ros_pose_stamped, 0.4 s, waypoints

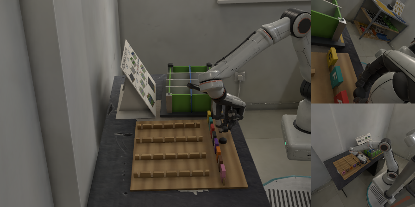R 454 162 57, 0 -1 -100, -58 -81 0, 23, tips 21 43 176, 34 86 179, 9 88 178, -14 58 85, -30 58 76. Base. Camera 462 1778 941, 16 -89 -43, -99 -16 -3
pose: {position: {x: 0.4544, y: 0.1619, z: 0.0571}, orientation: {x: 0.952, y: -0.306, z: 0.001, w: 0.002}}
gripper: {position: 0.0229}
thumb: {thumb_x: 0.0213, thumb_y: 0.0428, thumb_z: 0.1760}
index: {index_x: 0.0338, index_y: 0.0864, index_z: 0.1786}
middle: {middle_x: 0.0090, middle_y: 0.0877, middle_z: 0.1778}
ring: {ring_x: -0.0136, ring_y: 0.0578, ring_z: 0.0845}
little: {little_x: -0.0303, little_y: 0.0581, little_z: 0.0760}
base: {forward: 0.0000, left: 0.0000, turn_left: 0.000}

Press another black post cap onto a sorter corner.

pose: {position: {x: 0.4543, y: 0.1619, z: 0.0788}, orientation: {x: 0.952, y: -0.306, z: 0.001, w: 0.004}}
gripper: {position: 0.0079}
thumb: {thumb_x: 0.0223, thumb_y: 0.0554, thumb_z: 0.1730}
index: {index_x: 0.0321, index_y: 0.0780, index_z: 0.1762}
middle: {middle_x: 0.0088, middle_y: 0.0818, middle_z: 0.1755}
ring: {ring_x: -0.0139, ring_y: 0.0591, ring_z: 0.0801}
little: {little_x: -0.0303, little_y: 0.0594, little_z: 0.0719}
base: {forward: -0.0001, left: 0.0000, turn_left: 0.000}
